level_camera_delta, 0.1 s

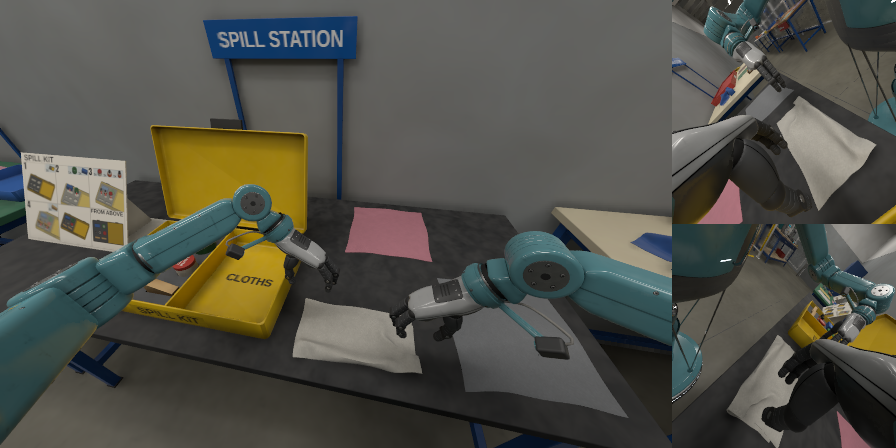R 156 408 210, 0 100 3, -98 0 18, 47, tips 15 16 124, 21 78 125, 4 78 126. L -59 416 330, 0 100 1, -98 0 18, 70, tips 15 -4 124, 21 -90 126, 4 -90 126. Base. Camera 529, 0 60 80, 100 0 0

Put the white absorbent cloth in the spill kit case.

R498499495497500501500t500499500i500500500m500500500 L500500500500500500501t500500500i500500500m500500500 B500500500
